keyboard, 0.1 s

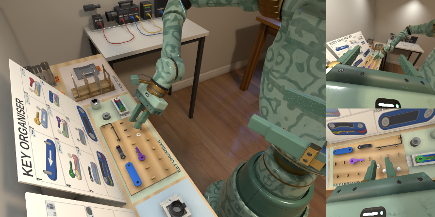R -86 518 482, -54 78 -33, -54 -2 84, 25. L 179 223 236, -67 7 74, 74 12 66, 110. Base. Camera 577, 1 69 73, 100 -1 0

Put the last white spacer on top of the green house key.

R> d3 f5 s4 q3
